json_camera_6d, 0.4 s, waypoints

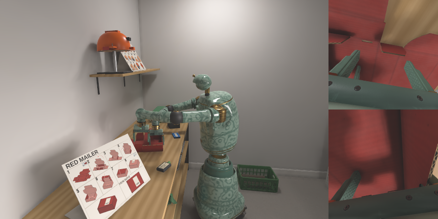R -62 285 1639, 6 100 -3, 100 -6 5, 101. L -175 235 1519, -3 96 27, -100 -2 -5, 95. Base. Camera 668, -3 -97 -23
{"right": {"position": [-0.062, 0.285, 1.639], "rotation": [-0.052, 0.033, 0.998, 0.997, -0.062, 0.054], "gripper": 0.101}, "left": {"position": [-0.175, 0.235, 1.519], "rotation": [0.043, 0.270, -0.962, -0.999, -0.021, -0.050], "gripper": 0.095}, "base": [0.000, 0.000, 0.000]}

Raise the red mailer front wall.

{"right": {"position": [-0.063, 0.293, 1.642], "rotation": [-0.046, 0.030, 0.998, 0.995, -0.089, 0.048], "gripper": 0.101}, "left": {"position": [-0.192, 0.283, 1.518], "rotation": [0.042, 0.237, -0.971, -0.998, -0.040, -0.053], "gripper": 0.092}, "base": [0.000, 0.000, 0.000]}
